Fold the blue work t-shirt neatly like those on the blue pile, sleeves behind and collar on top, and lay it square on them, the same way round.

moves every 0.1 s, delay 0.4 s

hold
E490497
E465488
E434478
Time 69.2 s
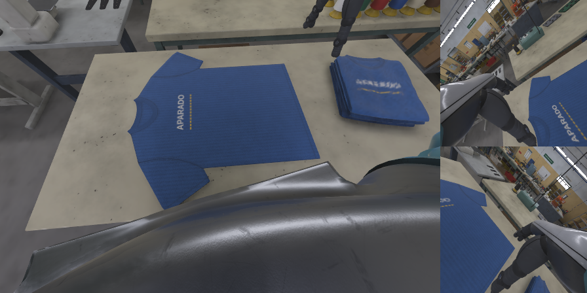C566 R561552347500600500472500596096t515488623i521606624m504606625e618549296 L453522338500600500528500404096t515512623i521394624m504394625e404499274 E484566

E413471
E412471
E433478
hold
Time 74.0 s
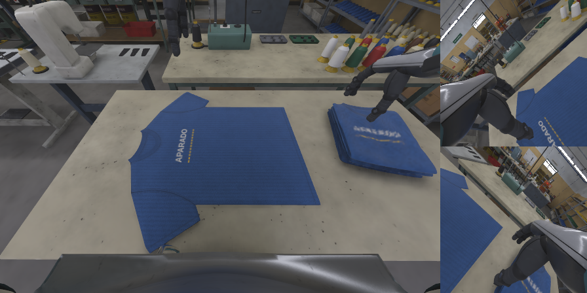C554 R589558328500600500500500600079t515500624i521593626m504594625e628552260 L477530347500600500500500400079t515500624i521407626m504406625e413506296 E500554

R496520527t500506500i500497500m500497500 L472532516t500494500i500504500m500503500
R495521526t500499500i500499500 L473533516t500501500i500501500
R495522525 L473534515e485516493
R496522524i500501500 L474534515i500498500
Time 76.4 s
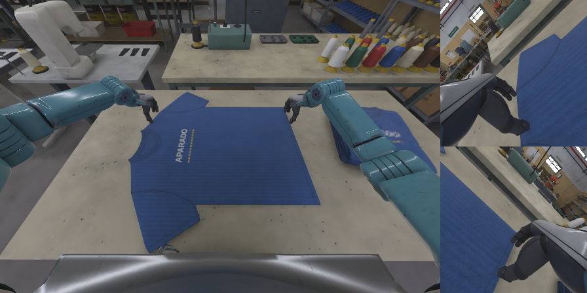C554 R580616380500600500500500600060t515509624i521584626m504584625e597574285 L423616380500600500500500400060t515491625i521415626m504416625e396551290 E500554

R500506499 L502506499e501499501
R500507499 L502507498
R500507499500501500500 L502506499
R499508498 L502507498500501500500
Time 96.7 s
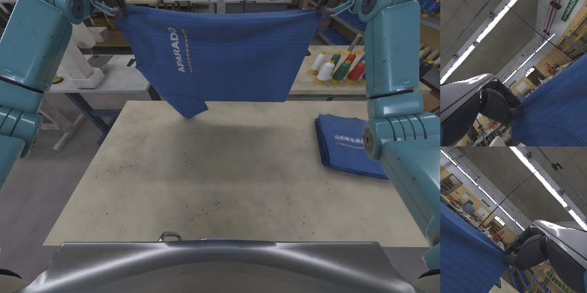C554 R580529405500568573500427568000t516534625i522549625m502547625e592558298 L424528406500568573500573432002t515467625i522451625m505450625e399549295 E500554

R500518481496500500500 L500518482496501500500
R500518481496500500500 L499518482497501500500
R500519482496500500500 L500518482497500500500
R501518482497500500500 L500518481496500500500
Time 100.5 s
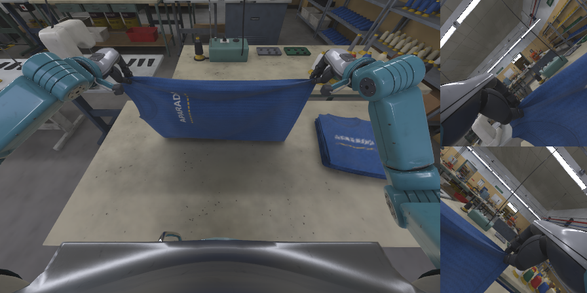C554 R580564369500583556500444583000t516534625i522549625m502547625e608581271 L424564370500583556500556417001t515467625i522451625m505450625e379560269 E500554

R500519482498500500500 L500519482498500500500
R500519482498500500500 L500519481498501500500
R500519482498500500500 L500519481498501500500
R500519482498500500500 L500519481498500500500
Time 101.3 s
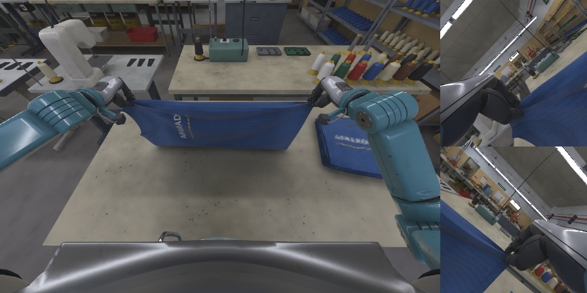C554 R580578356500585552500448585000t516534625i522549625m502547625e611587257 L424578356500585552499552415001t515467625i522451625m505450625e374561258 E500554

R500519481 L500519481498500500500
R500519482498500500500 L500519482498500500500
R500519482498500500500 L499520482498500500500
R500519482498500500500 L500520482498500500500
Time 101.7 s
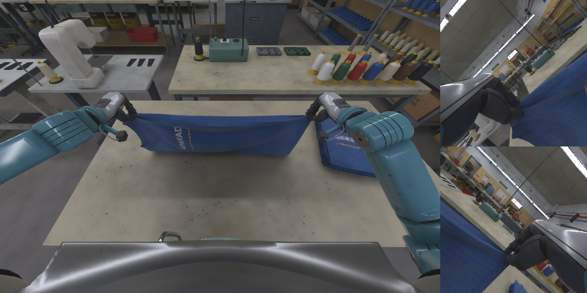C554 R580587348500587550500450587000t516534625i522549625m502547625e612590247 L424587348500587550499550413001t515467625i522451625m505450625e371560252 E500554

R500520482498500500500 L500519482498500500500
R500519482 L500519481498500500500
R500519482499500500500 L500519481
R500520481498500500500 L500520482499500500500
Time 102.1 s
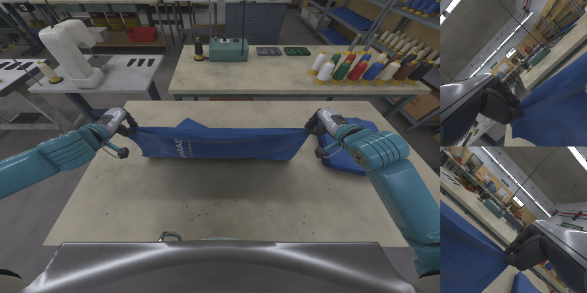C554 R580595340500588547500453588000t516534625i522549625m502547624e611591237 L424595340500588547499547412001t515467625i522451625m505450625e369559247 E500554

R500520481 L500520482498500500500
R500519482e496498476 L500519482
R500519482499501500500e495497476 L499519481
R500520482e493498477 L499520481499500500500e499496495
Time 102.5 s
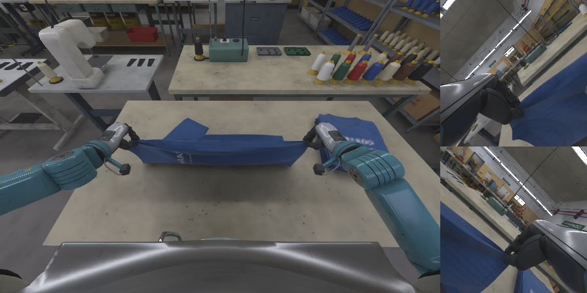C554 R580603332500589545500455589000t516534625i522549625m502547624e610592226 L424603332500589546500546411001t515466625i522451625m505450625e368557242 E500554

R500520482498500500500e492499477 L499520482
R500520482e492498477 L500519482498500500500
R500519481 L500519481
R500519481499500500500 L500519481
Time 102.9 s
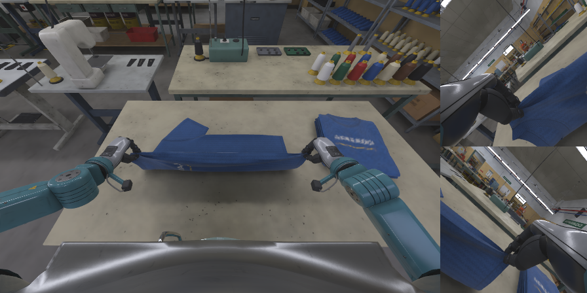C554 R579612324500590544501456590000t516534625i522549625m502546624e608592216 L424612324500590544499544410001t515467625i522452625m505450625e368557239 E500554

R500519481 L500519481
R500519482 L500519482499500500500
R500519481 L500520481
R500519481 L500519481
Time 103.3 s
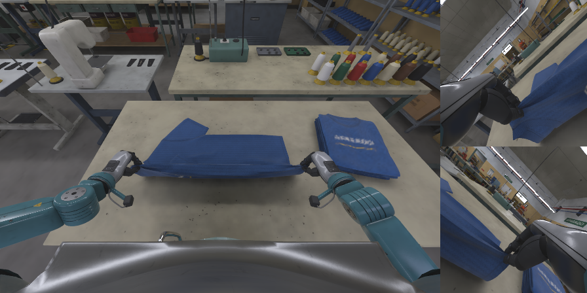C554 R579620316500590543501457590000t516534625i522549625m502546624e604591206 L424620316500590543499543410001t515467625i522451625m505450625e368556237 E500554

R500519481 L500519481
R500519482 L500519482
R500517484 L500517484
R500514486 L499514486
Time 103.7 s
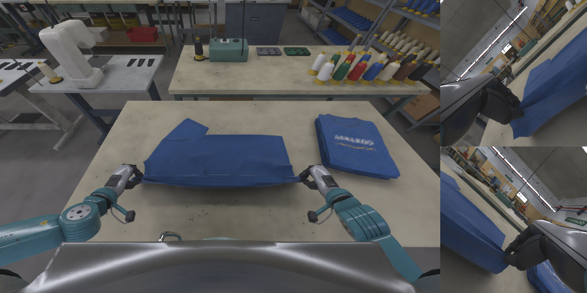C554 R579628308500591542501458591000t516534625i522549625m502546624e599589197 L424628308500591542499542409001t515467625i522451625m505450625e368559234 E500554

R500510489 L500511489
R500507492 L500507492
R500504496 L500504496
hold
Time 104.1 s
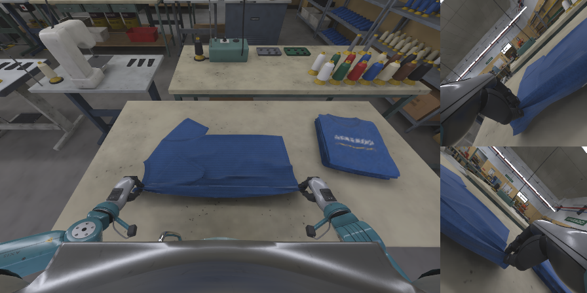C554 R579636301500591542500458591000t516534625i522549625m502546624e594587190 L424636301500591542499542409001t515467625i522451625m505450625e369562230 E500554

R500500500 L500500500
hold
hold
hold
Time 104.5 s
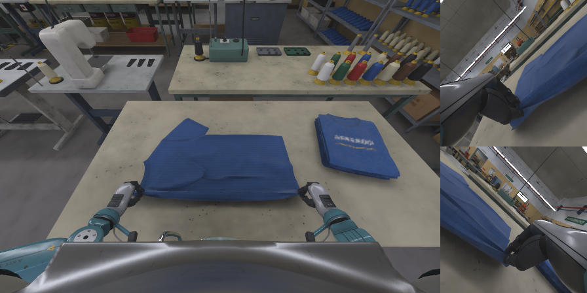C554 R579639298500591542501458591000t516534625i522549625m502546624e592586187 L424639298500591542500542409001t515467625i522451625m505450625e370563229 E500554

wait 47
R500502499 L500501499
R501503497 L500503497
R501504495 L500504495
R501505493 L500505493
R500507492 L499506492
R500508490 L499507490
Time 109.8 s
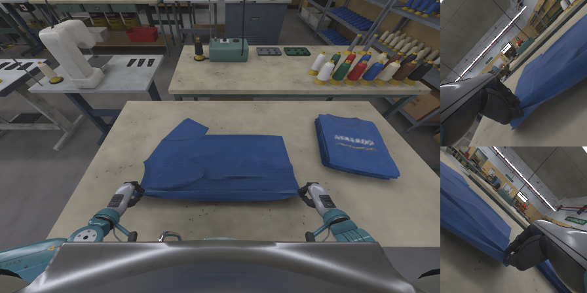C554 R579639297500591542500458591000t516534625i522549625m502547624e592586187 L424639298500591542499542409001t515467625i522451625m505450625e370563228 E500554

R500507489500500499500 L500507489501500500500
R501506489 L500506489
R501505489 L500505489
R501505489 L500505489
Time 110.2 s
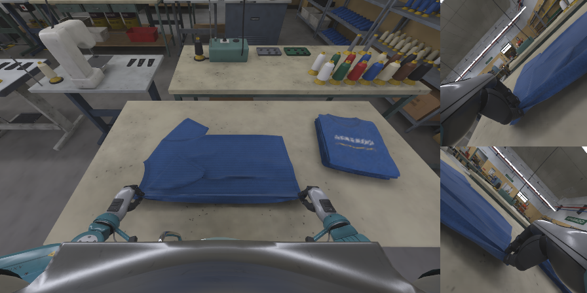C554 R580641294500591542501458591000t516534625i522549625m502547624e590585185 L423641295500591542499542409001t515467625i522451625m505450625e370564227 E500554

R500504490 L500504490
R500503491 L500503491
R500502493 L500502493
R500501495 L500501495
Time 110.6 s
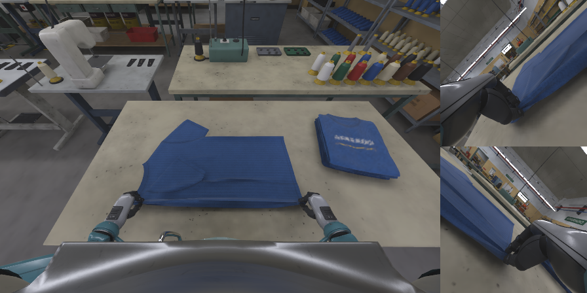C554 R580644290500591542500458591000t516534625i522549625m502547624e587584181 L423644290500590543499543410001t515467625i522451625m505450625e371565225 E500554

R500501497 L500501497
hold
hold
hold
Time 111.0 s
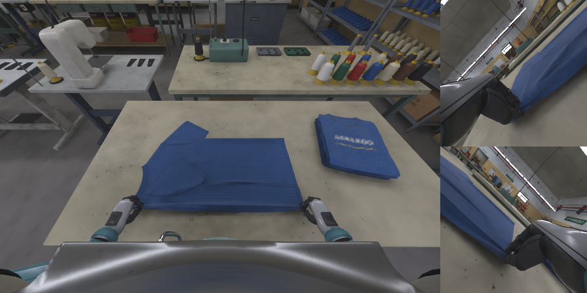C554 R580645286500591542500458591000t516534625i522549625m502547624e586582179 L423645287500590543499543410001t515467625i522451625m505450625e371565224 E500554

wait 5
Rt503529488i497482491m502494496 Lt503471488i497517491m499508495
Rt501514495i499497497m501504499 Lt501485495i499501499m499497499
Rt500496499i500515500m501519501 Lt500504499i500485501m499485500
Rt500487500i500521501m501519501 Lt500513500i500480501m501481501
Rt499484501i499518500m502516500 Lt500516501i499481500m501485500
Rt499489500i499512499m501511500 Lt500511500i499487499m500490500
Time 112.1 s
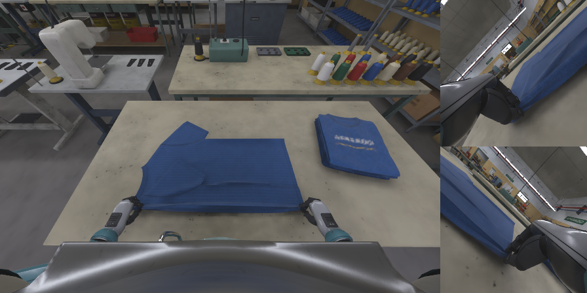C554 R580645286500591542500458591000t516534625i522549625m502547624e585582178 L423645286500590543500543410001t515467625i522451625m505450625e371565224 E500554

Rt500496500i500504499 Lt500503500i500495499m500496500
Ri500501500
Rt500501500m500501500 Li500501500
Rt500501500
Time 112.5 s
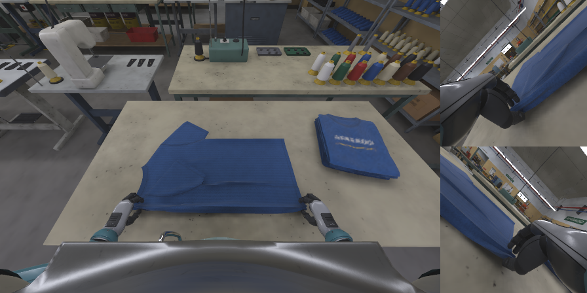C554 R580645286501591542500458591027t515525624i522568626m504566625e585582179 L423645286500590543499543410029t515476624i521432626m504432625e371565224 E500554

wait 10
R505498499t500495500i500505500m500504500 L494497499499500500500t500504500i500495500m500496500
R511496498499500500500 L489494499
R516492499t500496500 L484490499499500501500t500504500
R519488500498500501500i500501500 L482487500498499501500
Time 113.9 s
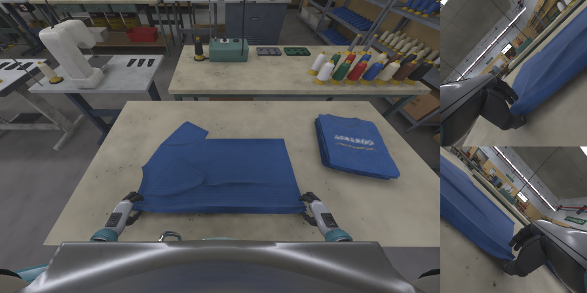C554 R580645286501591542500458591036t515522624i521572625m504572625e585582179 L423645286500590543499543410036t515479624i521428625m504428625e371565224 E500554

R519480504496500500500 L482480504496499500500m500499500
R517472509495500500500 L484473508494500500500
R513468513494500500500 L487469513494500500500
R509467516494500500500 L490469516494500500500
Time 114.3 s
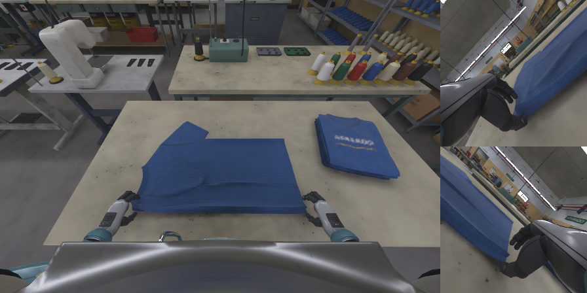C554 R584643285500591542500458591044t515517624i521577625m504576625e589579178 L419643286500591542499542409043t515482624i521424625m504424625e369559226 E500554

R506469517494500500500 L493472518494500500500
R505473518494500500500 L495475520494500500500
R504476521495500500500e531487530 L498477523495500500500
R503478523495500500500 L501478525495500501500
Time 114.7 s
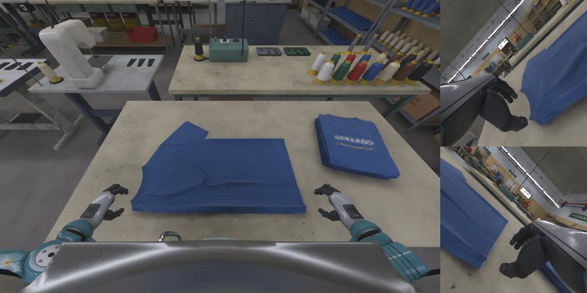C554 R591633288500594535500465594045t515517624i521577625m504576625e604571182 L412632289500594535500535406045t515483624i521423625m504423625e365542235 E500554

R502479526495500499500 L503479527495500501500
R500480529495500499500 L505480528495500500500
R499481532495500500500 L507481531495500500500
R498482533495500501500 L509482533495500500500
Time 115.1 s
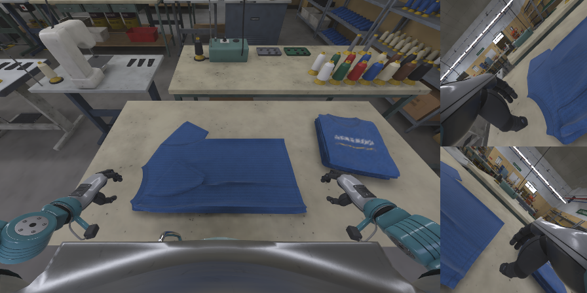C554 R593621296500596527500473596045t515517624i521577625m504576625e617565193 L410621297500596526500526404045t515483624i521423625m504423625e366527242 E500554

R497484535495500500500e521472556 L512484534495500500500e505498521
R496487536495500500500e518457561 L513486535495500500500e511489533
R496490534496500500500 L515489534496500499500e516482539
R498491530497500500500e502429561 L515491531497500499500
